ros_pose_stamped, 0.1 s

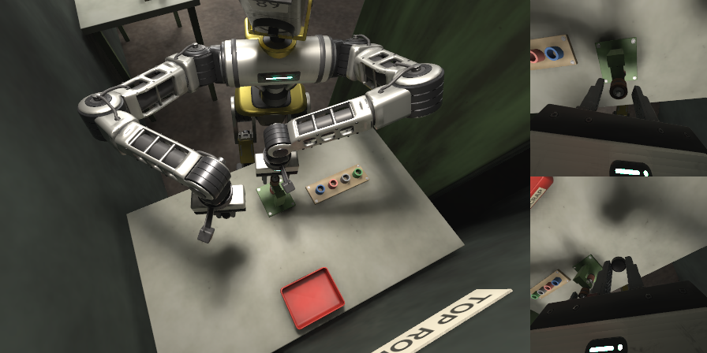R 460 -164 194, 0 0 -100, 0 -100 0, 24. L 345 -26 125, 0 0 -100, 0 -100 0, 50. Base. Camera 645 -80 793, -42 3 -91, 8 100 0
right_pose: {position: {x: 0.4601, y: -0.1644, z: 0.1936}, orientation: {x: 1.000, y: 0.000, z: 0.002, w: 0.000}}
right_gripper: {position: 0.0243}
left_pose: {position: {x: 0.3452, y: -0.0258, z: 0.1249}, orientation: {x: -1.000, y: -0.001, z: 0.000, w: 0.002}}
left_gripper: {position: 0.0500}
base: {forward: 0.0000, left: 0.0000, turn_left: 0.000}

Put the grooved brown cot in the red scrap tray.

right_pose: {position: {x: 0.4601, y: -0.1644, z: 0.1937}, orientation: {x: 1.000, y: 0.000, z: 0.002, w: 0.000}}
right_gripper: {position: 0.0000}
left_pose: {position: {x: 0.3443, y: -0.0256, z: 0.1200}, orientation: {x: -1.000, y: -0.001, z: 0.000, w: 0.002}}
base: {forward: 0.0001, left: 0.0000, turn_left: 0.000}
